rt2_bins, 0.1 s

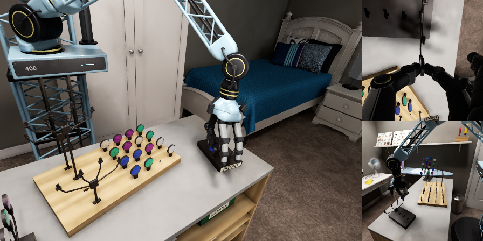R 711 447 131, 7 -15 -99, 99 -11 8, 0, tips 0 -13 175, 30 95 176, 0 9 178, -30 95 177. Base. Camera 1136 -12 573, -70 50 -51, 53 84 9

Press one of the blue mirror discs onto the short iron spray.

0 128 127 125 128 128 128 255 128 128 128 128 128 128 128 128 128 128 128 128 128 128 128
